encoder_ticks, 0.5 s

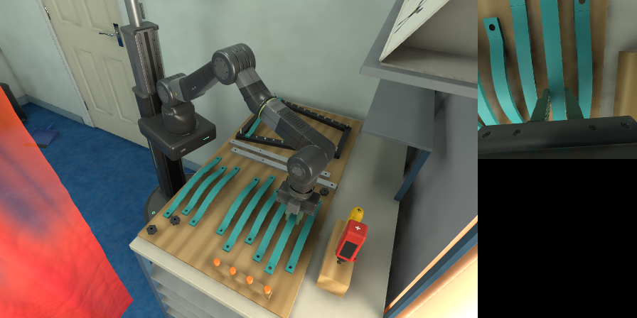R joints 0 65 39 0 77 72, 768 -70 56, 0 0 -100, 95 30 0, 21. Torso joints 484. Base. Camera 1010 -538 745, -53 52 -67, 69 72 1
2053,2784,2488,2049,2920,2867,21,484,0,0,2048

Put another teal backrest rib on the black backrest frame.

2000,2648,2651,2049,2894,2920,0,484,0,0,2048
